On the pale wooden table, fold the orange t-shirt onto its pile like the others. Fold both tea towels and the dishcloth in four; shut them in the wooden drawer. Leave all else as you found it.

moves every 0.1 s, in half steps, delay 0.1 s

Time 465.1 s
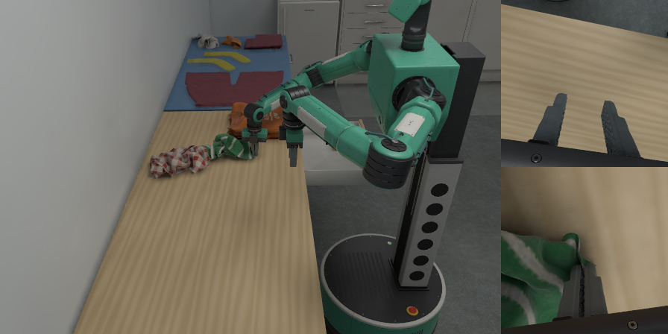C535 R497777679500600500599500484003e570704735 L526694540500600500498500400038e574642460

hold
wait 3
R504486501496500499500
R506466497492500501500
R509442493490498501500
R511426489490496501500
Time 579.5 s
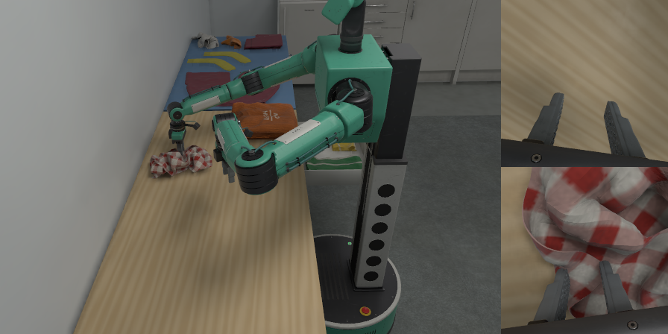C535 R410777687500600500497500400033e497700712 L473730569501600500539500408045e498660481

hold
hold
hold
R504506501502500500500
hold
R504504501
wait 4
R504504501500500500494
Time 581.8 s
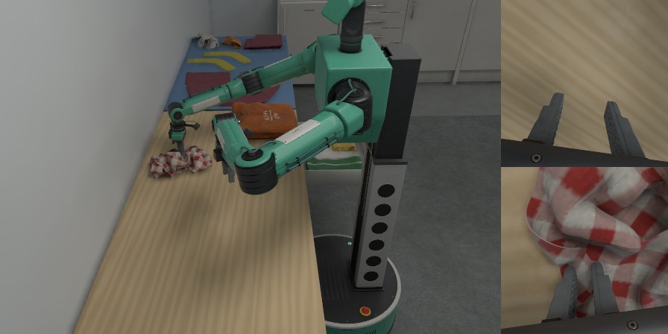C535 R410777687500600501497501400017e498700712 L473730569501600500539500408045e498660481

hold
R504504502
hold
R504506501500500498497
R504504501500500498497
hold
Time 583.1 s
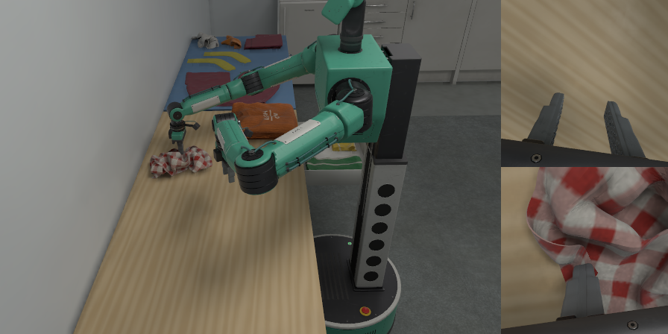C535 R410777687500600501497501400000e497700712 L473730569501600500539500408045e498660481

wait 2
R506494501
R506482501
R504472501
R504468501500498502500
R504468501
R504472501
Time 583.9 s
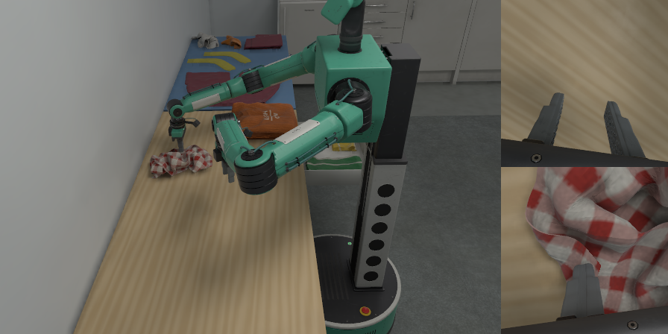C535 R410772687500600501497501400000e498699715 L473730569501600500539500408045e498660481

R502482498
hold
R502498500
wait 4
R502500500
hold
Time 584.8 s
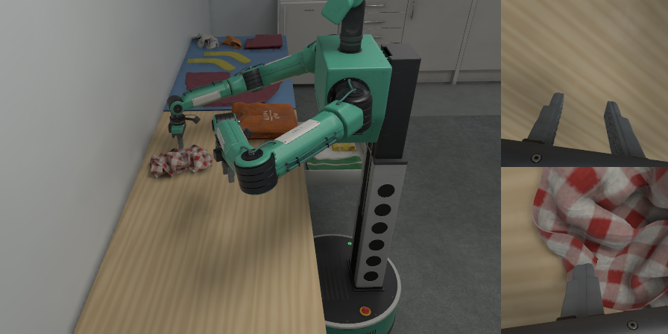C535 R411769687500600501498501400000e498698716 L473730569501600500539500408045e498660481

hold
hold
R504498501498500500515
R504498501498500500529
R504498501498500500500
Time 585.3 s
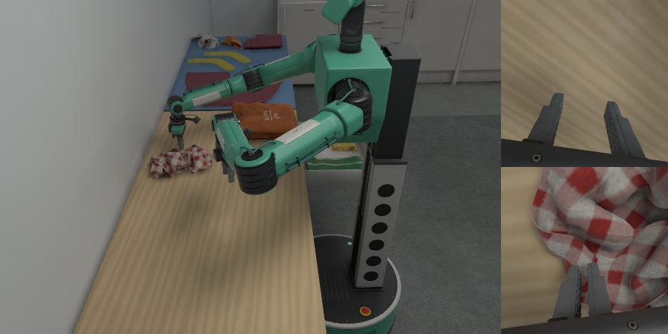C535 R411769687500600500498500400019e498698716 L473730569501600500539500408045e498660481

R502498500498500500515
R502498500498500500500
R504498501498500500500
R504498501498500500500
hold
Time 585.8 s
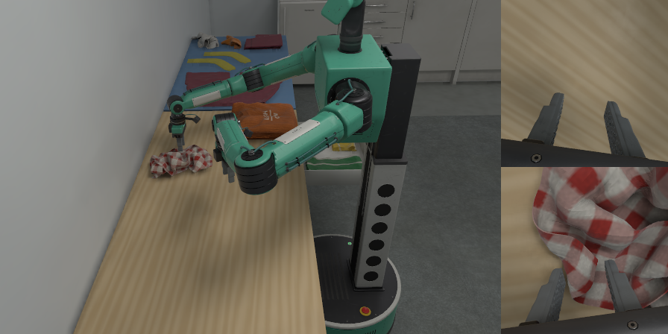C535 R411769687500600498498498400044e499698716 L473730569501600500539500408045e498660481

hold
R502506500
R502516500
R504520501
R504518501
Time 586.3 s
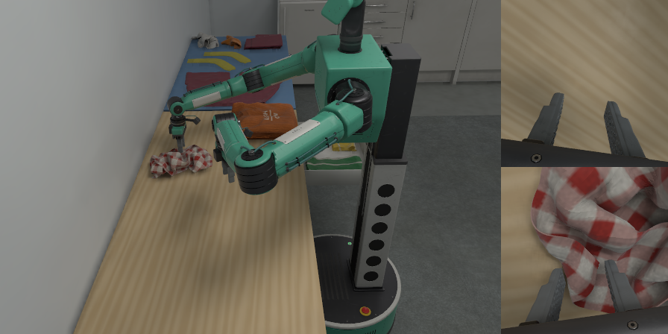C535 R411772687500600498498498400044e499699716 L473730569501600500539500408045e498660481

R504512499
hold
R502498500
hold
R502498500
R502504500
R502510500
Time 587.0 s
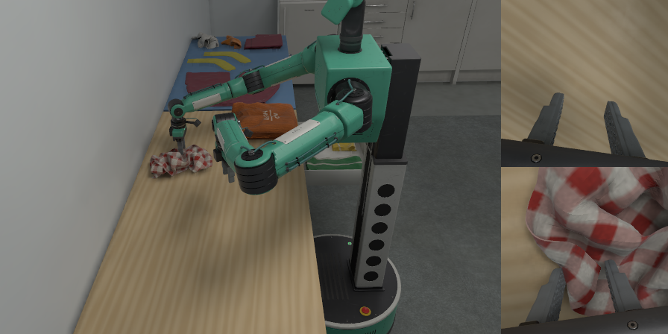C535 R411774687500600498498498400044e499700715 L473730569501600500539500408045e498660481

R502512500
R502510498
R502508498
R504504501
R504504501
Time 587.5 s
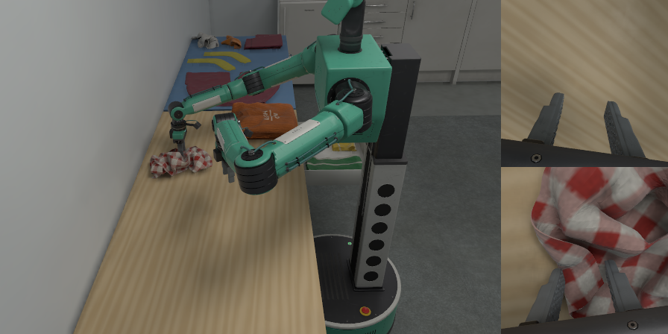C535 R411777687500600498498498400044e499701713 L473730569501600500539500408045e498660481

hold
hold
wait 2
R504502501498502500494
R504502502
R503502504500500500494
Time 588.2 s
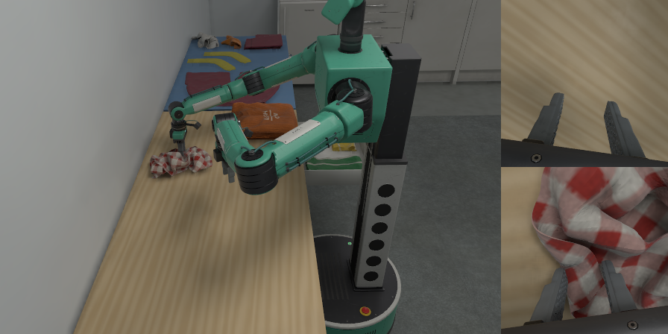C535 R411777687500600498497498400038e499701713 L473730569501600500539500408045e498660481

hold
R503502504500500500495
R503502506
R503502506500500500494
R503502506
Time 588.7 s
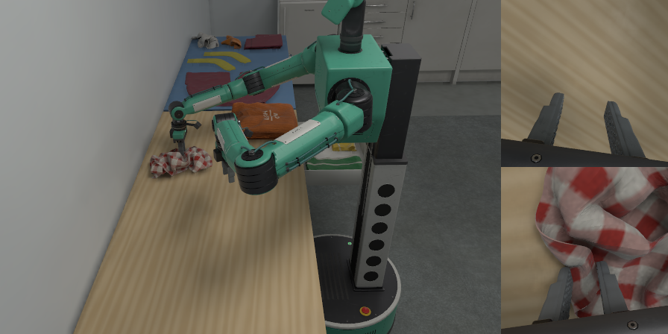C535 R411777688500600498497498400022e499701714 L473730569501600500539500408045e498660481

R503502506500500500494
R503502508
R503502508500500500494
hold
R503504506500500498496
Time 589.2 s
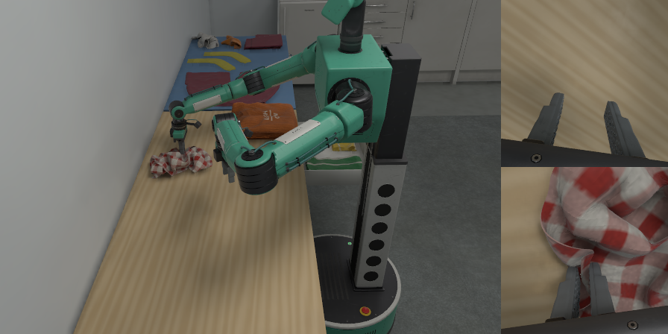C535 R411777689499600497497497400012e499701714 L473730569501600500539500408045e498660481

R503504506
R505504507
hold
R503502504
hold
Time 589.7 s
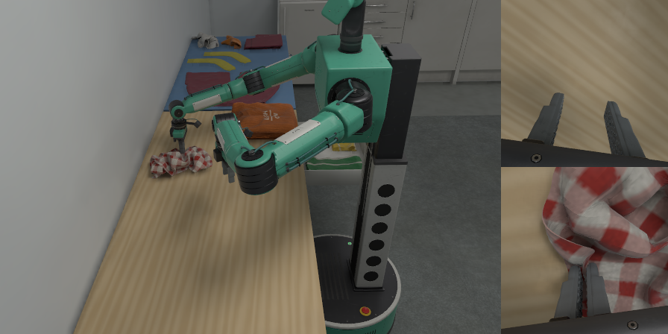C535 R411777690500600497497497400006e499701714 L473730569501600500539500408045e498660481

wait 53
R504500502
hold
R504500502
hold
hold
hold
R503486504
R507474507502500500500
R509458507504500502495
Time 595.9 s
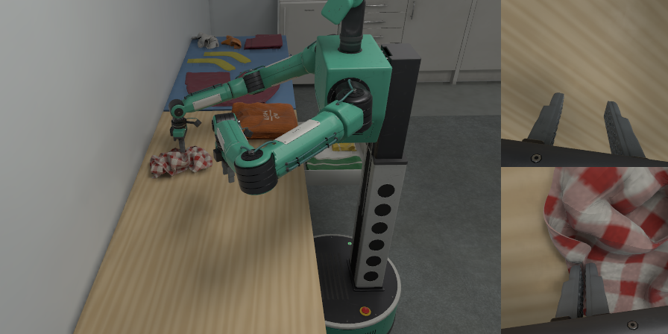C535 R411775691500600498497498400005e499700715 L473730569501600500539500408045e498660481

R511450506504500501500
R513444506502498500500
R514446502502492500500
R516446502500490500500
R516448500500490500500
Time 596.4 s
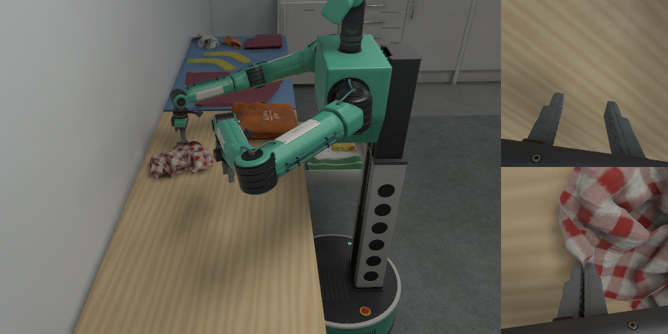C535 R414762691499600500501500400002e502697722 L473730570501600500539500408045e498660481

R516458500500492500500
R512472498
R506486499
R502494498
R502498498500498500500
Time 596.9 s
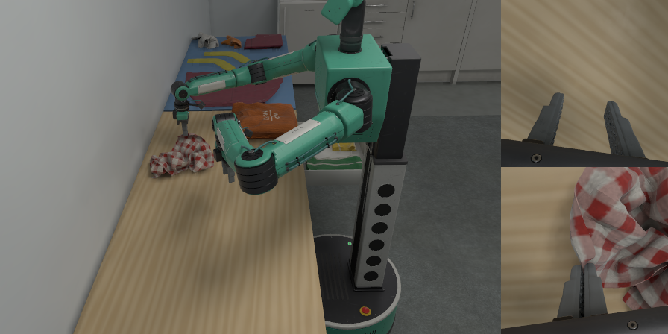C535 R417754692500600500505500400002e503694727 L473730570501600500539500408045e498660481

hold
hold
hold
B497500500
B488502500
B474505500
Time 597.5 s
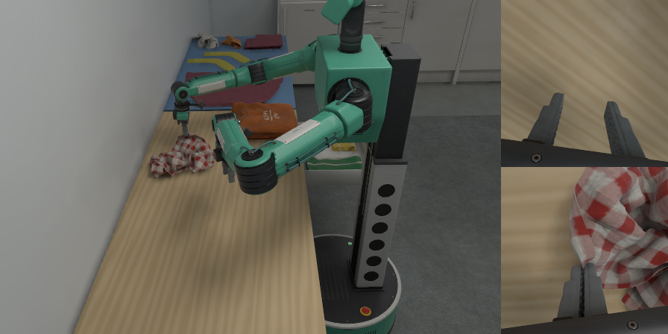C535 R417755691500600500506500400002e504694727 L473730570501600500539500408045e498660481

B461508501
B450510501
B444511501
B440511500
B442511501
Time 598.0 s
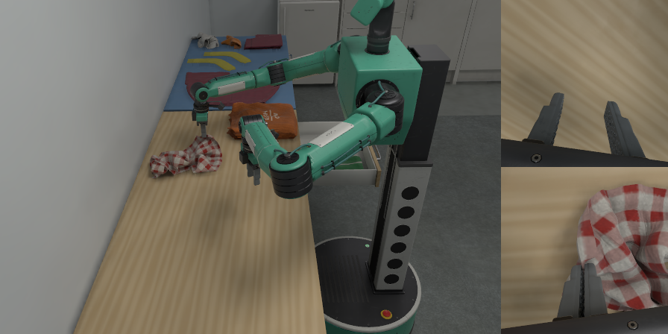C535 R442754685499600500506500400002e525694722 L498729564500600500540500408045e520660476

B447510501
B457508501
B468506500
B481504500
hold
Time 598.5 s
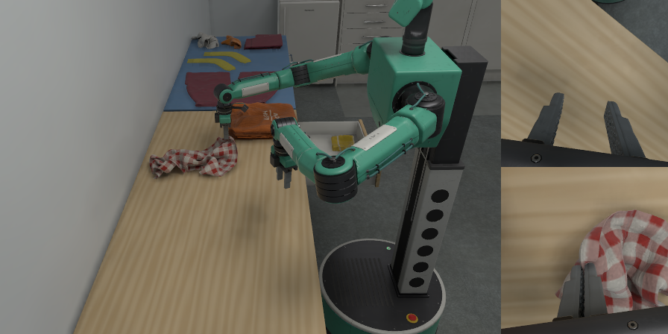C535 R465754680499600500506500400002e550694716 L522729558500600500540500408045e546660470

hold
hold
hold
hold
hold
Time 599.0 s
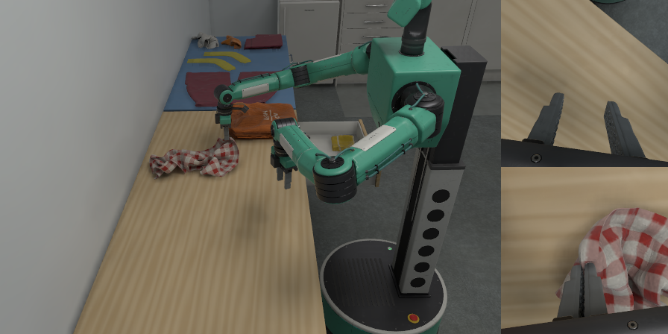C535 R465755680500600500506500400002e552694716 L522730558501600500540500408045e547660470

hold
hold
hold
hold
R504484499500496502500 L501492492503494504500
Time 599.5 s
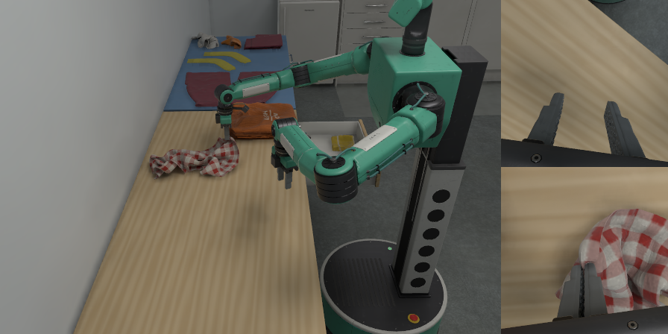C535 R465755680500600500506500400002e552694716 L522730558501600500540500408045e548660470

R504468499501490504500 L496486481507486507500
R505450495501486506500 L492480471509480509500
R505440491501484508500 L488476466513476512503
R504432488503482508500 L488474466514474514500
R504426484503482508500 L490476466512472514500
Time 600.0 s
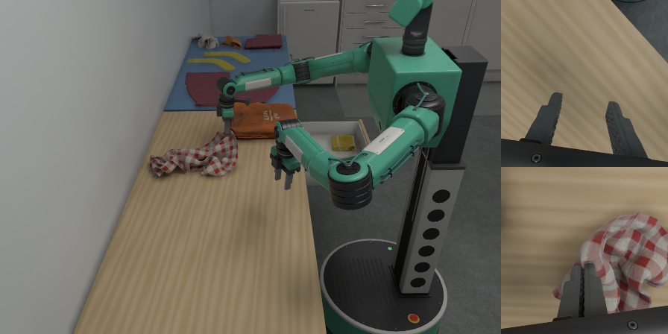C535 R466744678494600501517502401002e553692719 L519725552492599508554511416048e555659463

R507426481501482508500 L490476470512474514500
R507426479501482508500 L491476473513474512500
R505424478501482508500 L493476475513474512500
R505430478501484508500e490470503 L493476479513478512500
R504454486 L496486487507486507500e522514487
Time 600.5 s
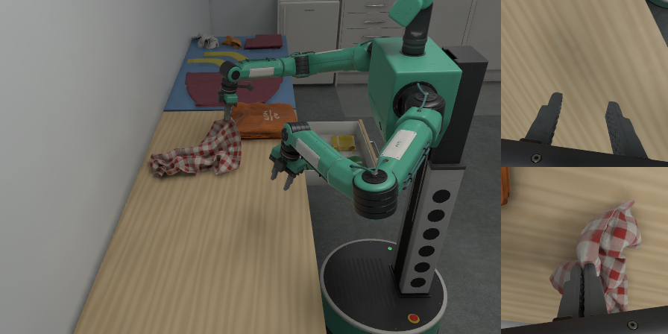C535 R467724673486599501533505406002e552685722 L516719545478596516570527434048e567659453

Le506534499
Le501546504
R502500502 Le504546502
Le503548506
Le503550508
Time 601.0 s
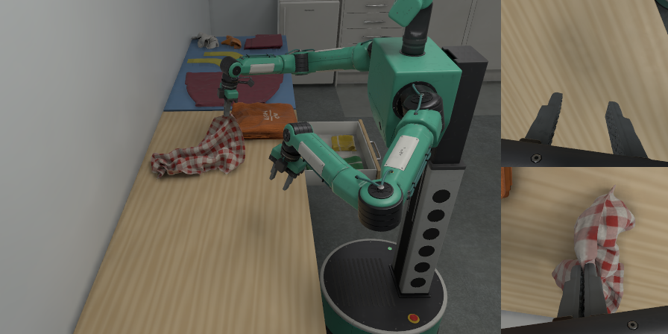C535 R467721672485599501535506406002e551683722 L516718544476595517572530437048e571666451

Le503550508
L502498500e503550510
Le504554513
Le504554515
Le504554519
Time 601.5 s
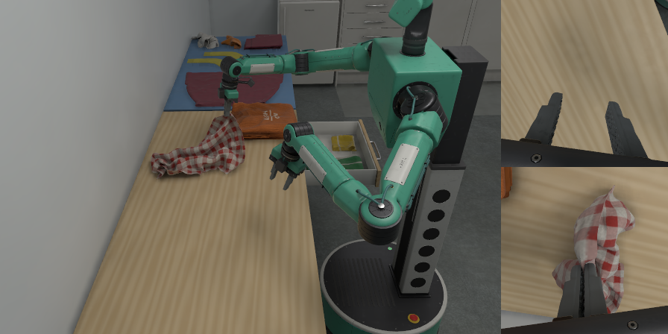C535 R467721672485599501534506406002e552683722 L516718544476595517572530437048e573680453

Le503556521
Le503558525
L502500500500500502503e505560527
R503480494501494504500 L501494496503494504500e510544519
R504450484503488506500 L499486490507486507500
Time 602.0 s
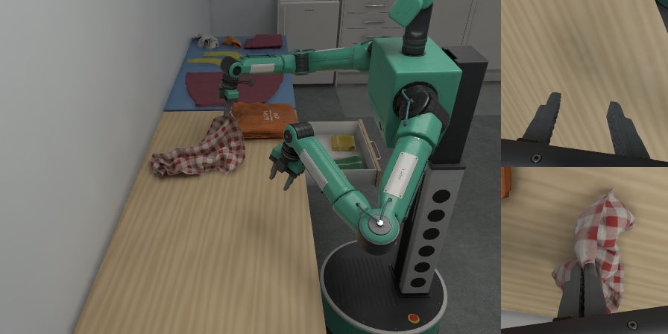C535 R467720672485599501535506406002e552683722 L516718544475595517572530438051e575695458

R507432479503486510500 L498478488515480506500
R505430474504486515500 L498478488522478505500
R504432472506486515500 L497482492524478503500
R502430468506486515500 L499482494524478503500
R502430466506486515500 L499482492524480501500
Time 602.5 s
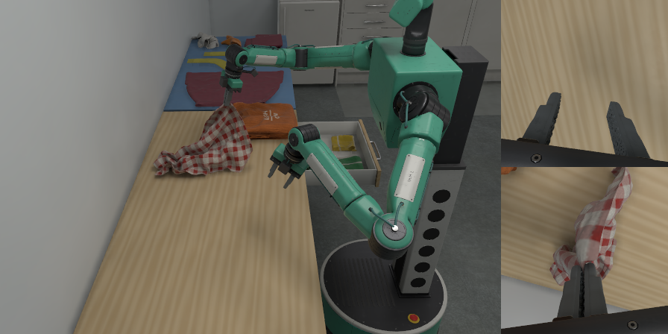C535 R467703665474596502545514412002e550678723 L515713541467590527581542459051e582696455

R504428466506488515500 L499482492524482501500
R505430464506488515500 L499482494522482503500
R505430462506488515500 L501482494522482503500
R505432460506488515500e480470481 L501482494522482503500
R503432460506488515500e480466481 L501482494522482503500
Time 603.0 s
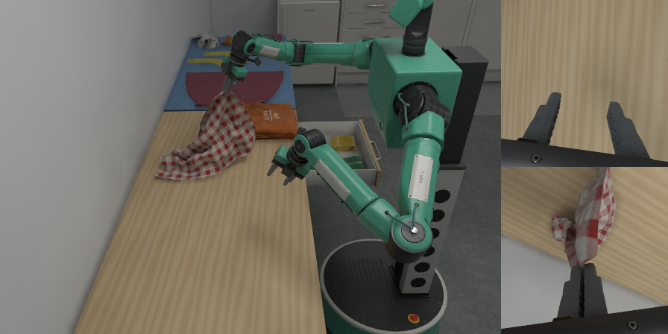C535 R468685655460592504552526419002e546671719 L514709539460583539585550483051e591693450

R503432460506488515500e480466479 L501484496520482503500
R503432460504488515500 L501484496520482501500
R505434460504488513500 L501482496520482501500
R505434458506488513500 L500484498522482503500
R503432458506488515500 L500484498522482503500
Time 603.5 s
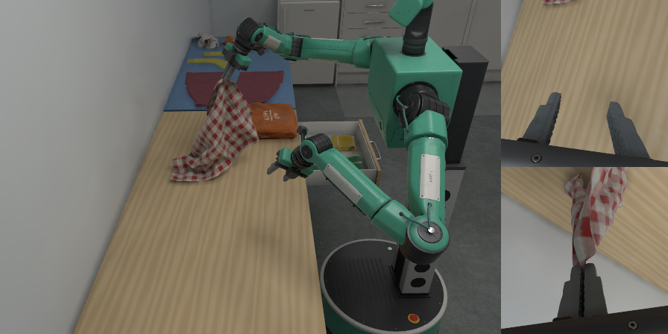C535 R468667644449586503557537427002e541662714 L513705537451574547585551508051e600691446

R503432458506488517500 L500484498524480503500e527508497
R503432460508488517500 L502482500524482501500e526512499
R503432458510488515500 L504482502526484501500
R503432460512490514500 L502482502528486500500
R503436460512492514500 L503484504529488498500
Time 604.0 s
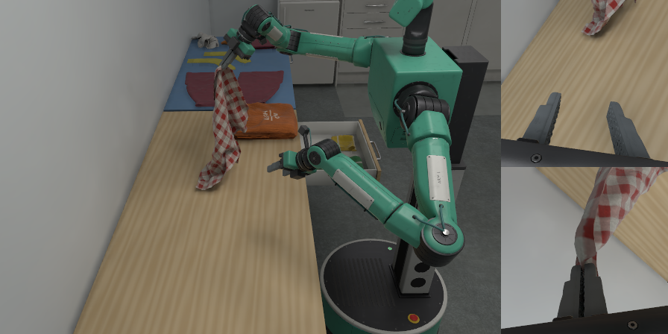C535 R468649632437577503558551436002e536652706 L513701537442562553581547534051e608692445

R503434458514494514500 L503484504529490498500
R503434460516494514500 L503484504528492500500
R503434460514494516500 L503482504530492500500
R503434458514492516500 L505482505531490498500
R505434458516492514500e495446457 L505484507531490498500
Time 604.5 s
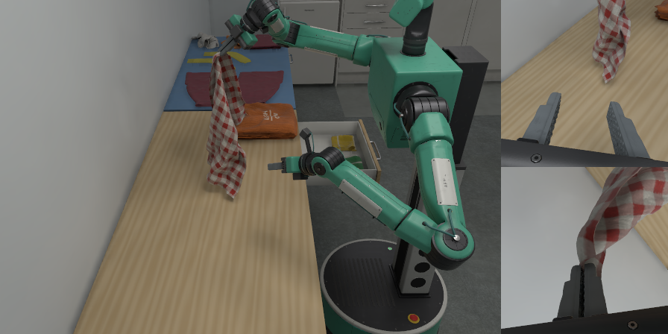C535 R468632620427568509554566448002e532640695 L513697538438547563578533552051e616696446

R503434458516494514500e498446455 L505484507531490498500
R504436456516494516500e500452456 L505484507533490498500
R502438456516492516500e501456458 L505484507531490498500
R501440458516492516500 L505484509531490498500
R503440458514492516500 L505484511530490500500
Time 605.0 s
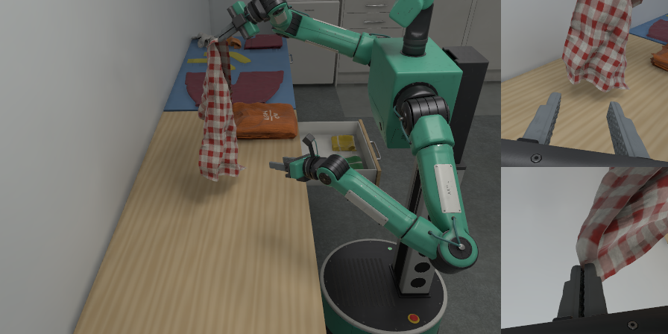C535 R468615608418555514547580462003e531626684 L514693539433529568573514567051e623707452

R503450464512494514500 L505488509526492499500
R503462474509496509500 L505490507520494499500
R502478486505496505500 L503494506512496500500
hold
R502498502502500502500
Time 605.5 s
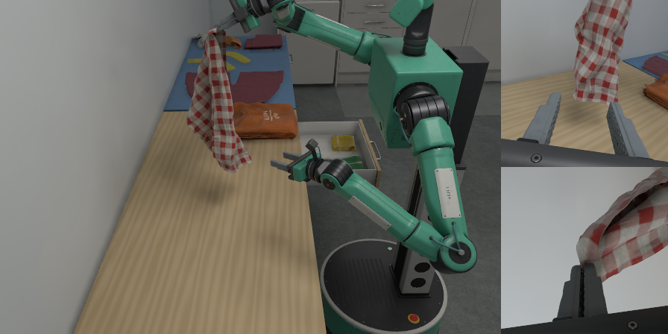C535 R468605600413547514542586472003e532618675 L514691540429517568569500572051e627717459

hold
R504498502500500500500
hold
L504498502
L503498504
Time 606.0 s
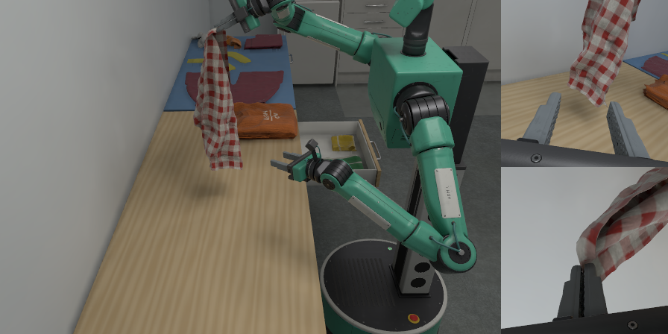C535 R467605600413547515542586472003e532618675 L514691541429517568569500572051e627717459

R504498502 L503498504
hold
hold
hold
hold
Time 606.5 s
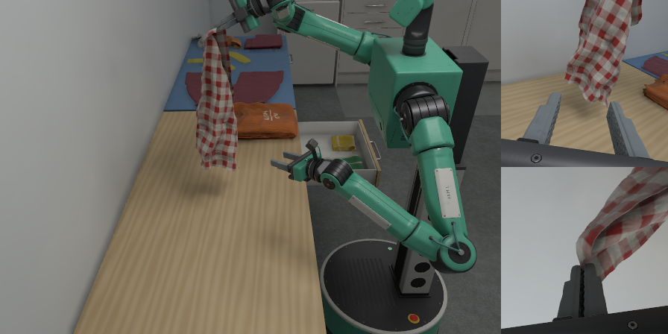C535 R468605600413547515542586472003e532618675 L515691541429517568569500572051e627717459

hold
hold
hold
hold
hold
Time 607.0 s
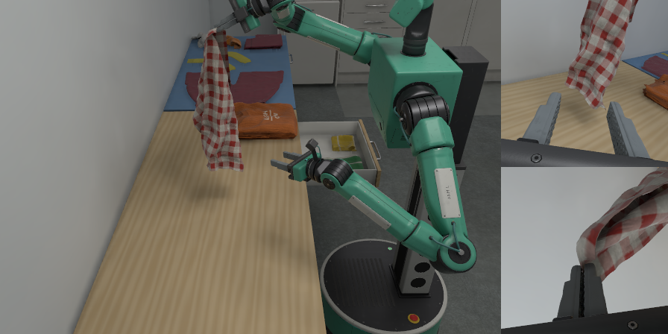C535 R468605600413547515542586472003e532618675 L515691541429517568569500572051e627717459

hold
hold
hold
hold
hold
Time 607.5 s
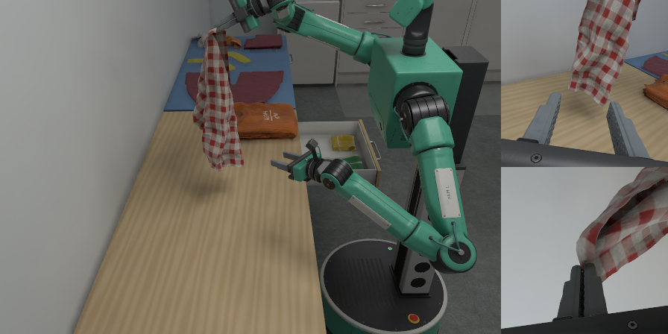C535 R468605600413547515542586472003e532618675 L515691541429517568569500572051e627717459

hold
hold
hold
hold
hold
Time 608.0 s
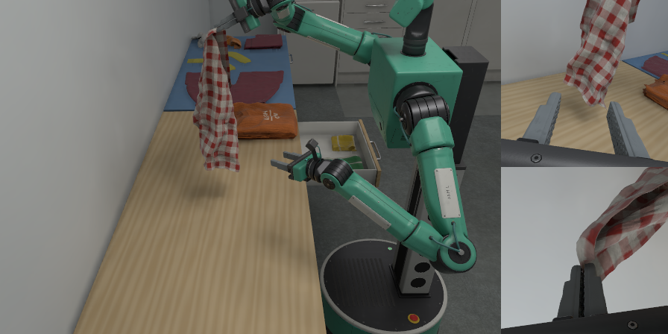C535 R468605600413547515542586472003e532618675 L515691541429517568569500572051e627717459

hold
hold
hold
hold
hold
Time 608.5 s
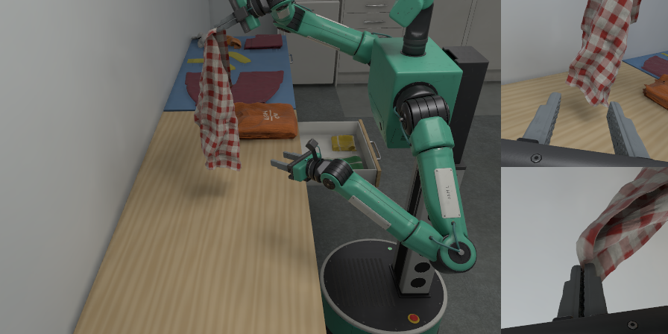C535 R468605600413547515542586472003e532618675 L515691541429517568569500572051e627717459

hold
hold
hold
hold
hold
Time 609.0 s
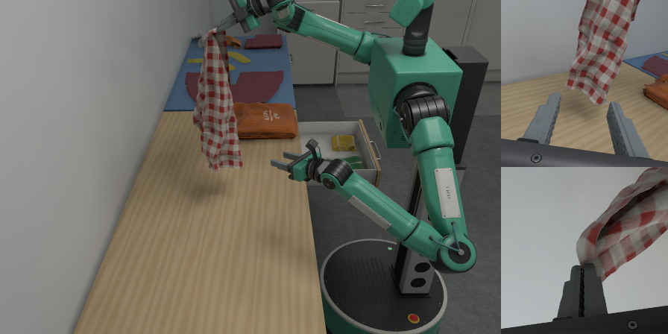C535 R468605600413547515542586472003e532618675 L515691541429517568569500572051e627717459

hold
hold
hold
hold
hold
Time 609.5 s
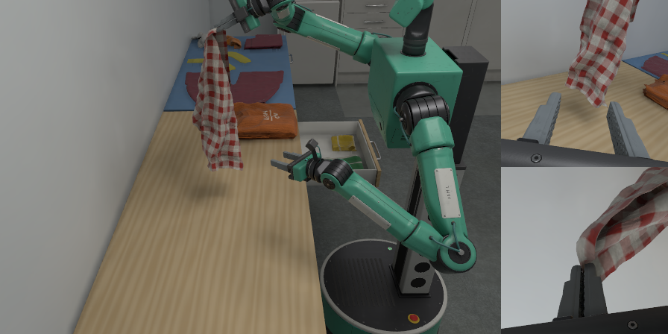C535 R468605600413547515542586472003e532618675 L515691541429517568569500572051e627717459

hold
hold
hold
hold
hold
